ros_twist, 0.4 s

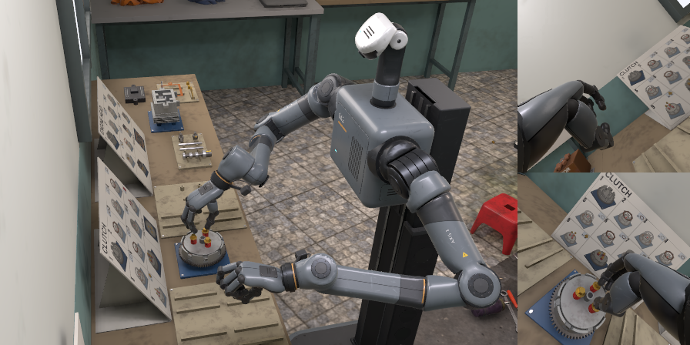R 531 -54 109, 5 2 -100, 99 13 6, 23, tips 17 27 123, 25 66 124, 6 67 125, -13 40 66. L 529 306 198, 64 -12 -75, -74 14 -66, 13, tips 17 -26 108, 26 -67 110, 6 -44 75, -13 -40 67. Base. Camera 731 1221 1154, -23 -80 -55, -97 25 4

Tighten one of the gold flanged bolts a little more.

right_twist: {linear: {x: -0.040, y: -0.021, z: -0.012}, angular: {x: 0.00, y: 0.01, z: 0.48}}
right_gripper: {position: 0.023}
right_thumb: {thumb_x: 0.000, thumb_y: 0.000, thumb_z: 0.000}
right_index: {index_x: 0.000, index_y: 0.000, index_z: 0.000}
right_middle: {middle_x: 0.000, middle_y: 0.000, middle_z: 0.000}
right_ring: {ring_x: 0.000, ring_y: 0.000, ring_z: 0.000}
left_twist: {linear: {x: 0.000, y: 0.000, z: 0.000}, angular: {x: 0.00, y: 0.00, z: 0.00}}
left_gripper: {position: 0.013}
left_thumb: {thumb_x: 0.000, thumb_y: 0.000, thumb_z: 0.000}
left_index: {index_x: 0.000, index_y: 0.000, index_z: 0.000}
left_middle: {middle_x: 0.000, middle_y: 0.000, middle_z: 0.000}
left_ring: {ring_x: 0.000, ring_y: 0.000, ring_z: 0.000}
cmd_vel: {linear: {x: 0.000, y: 0.000}, angular: {z: 0.000}}
